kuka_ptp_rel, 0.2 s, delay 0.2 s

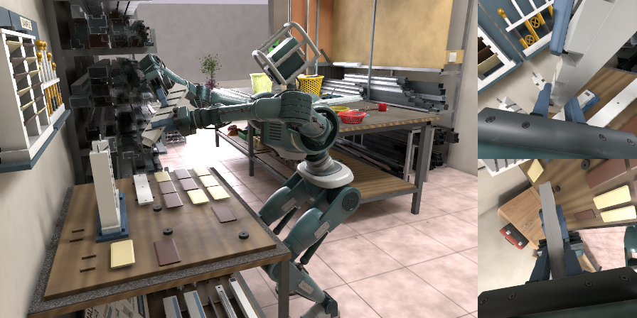R joints 104 5 -61 43 -62 91 69, 539 64 356, -12 74 -66, -36 -65 -67, 23. L joints 123 45 -114 117 -155 44 -129, 582 102 295, 92 -34 -17, -37 -65 -67, 23. Torso joints 181. Base. Camera 704 1266 532, -31 -90 -30, -94 34 -3

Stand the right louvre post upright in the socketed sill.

R: PTP_REL {A1 0.21, A2 -0.25, A3 -0.02, A4 -0.65, A5 0.02, A6 0.25, A7 -0.17}
R: GRIP(42.9)
L: GRIP(9.8)
